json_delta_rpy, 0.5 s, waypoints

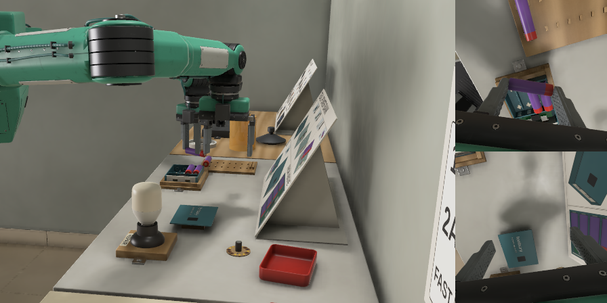R 594 -274 151, 0 0 -100, 92 -39 0, 110. L 596 18 84, 0 1 -100, 64 -77 -1, 64. Camera 265 -1423 460, 27 93 -25, 96 -28 2

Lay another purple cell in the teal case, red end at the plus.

{"right": {"position": {"x": 0.1, "y": 0.1, "z": 0.5}, "rotation": {"roll": -0.1, "pitch": 0.0, "yaw": 0.0}}, "left": {"position": {"x": -40.7, "y": -29.0, "z": -5.4}, "rotation": {"roll": -0.3, "pitch": 0.4, "yaw": -55.3}, "grip": 0.49}}
